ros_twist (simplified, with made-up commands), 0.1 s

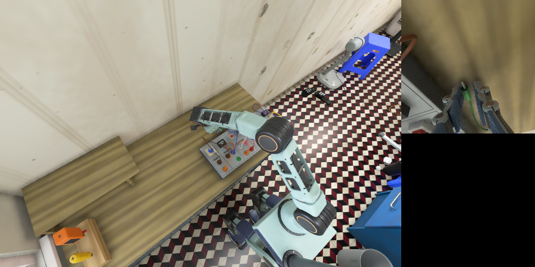R 596 -21 31, -3 -50 -86, 100 -8 1, 20. Base. Camera 248 396 952, 36 -30 -88, -58 -81 4

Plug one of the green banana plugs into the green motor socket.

twist: {linear: {x: 0.003, y: -0.018, z: -0.019}, angular: {x: 0.00, y: 0.00, z: 0.00}}
gripper: {position: 0.020}
cmd_vel: {linear: {x: 0.000, y: 0.000}, angular: {z: 0.00}}
